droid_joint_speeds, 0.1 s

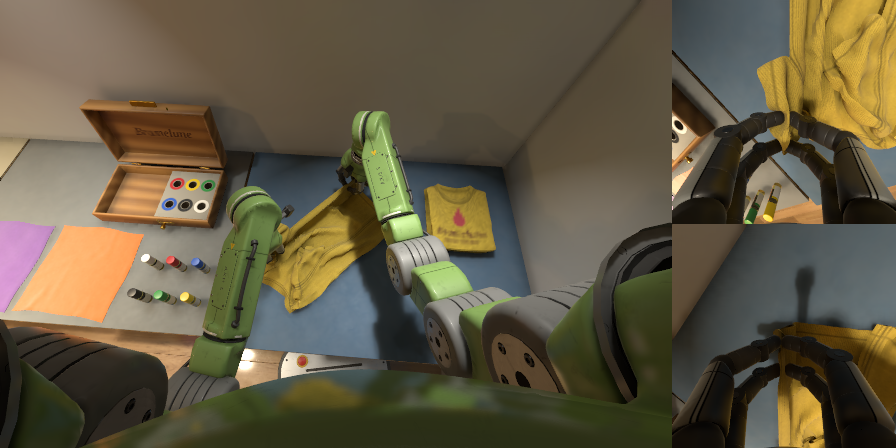R joints -8 14 25 65 146 117 -69, 592 -105 57, 14 10 -98, -76 -62 -18, 0, tips 18 -10 144, 18 5 143, -18 7 143, -18 -9 144. L joints -18 -43 65 86 33 -126 96, 399 148 93, 18 15 -97, -77 -59 -23, 0, tips 18 9 144, 18 -7 144, -18 -8 144, -18 8 143. Torso joints 732. Base. Head -6 63. Camera 96 -6 778, 45 -5 -89, -10 -100 0

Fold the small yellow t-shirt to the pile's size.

[0.07, -0.17, 0.04, 0.17, 0.11, -0.06, -0.03, 1.00, 0.000, 0.000, 0.000, 0.000, 0.000, 0.000, 0.000, 0.000, 0.000, 0.000, 0.000, 0.000, -0.30, -0.14, -0.08, 0.15, -0.24, 0.12, 0.12, 1.00, 0.000, 0.000, 0.000, 0.000, 0.000, 0.000, 0.000, 0.000, 0.000, 0.000, 0.000, 0.000, 0.000, 0.000, 0.000, 0.00, 0.00, 0.00]
